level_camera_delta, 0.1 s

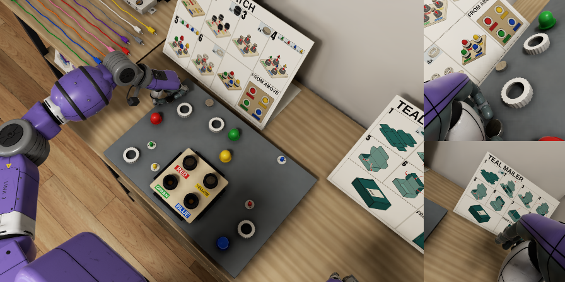R 180 719 17, 0 100 0, 77 0 63, 96, tips 15 -12 123, 21 106 124, 4 106 125, -13 107 122. L -128 963 576, 0 100 0, -93 0 -37, 15, tips 17 -26 106, 17 -67 107, 6 -44 74, -10 -40 66. Base. Camera 987, 0 91 42, 100 0 0

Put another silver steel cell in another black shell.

L500504500500500500496t501498500i501505500m499500500r500500500 B500500500
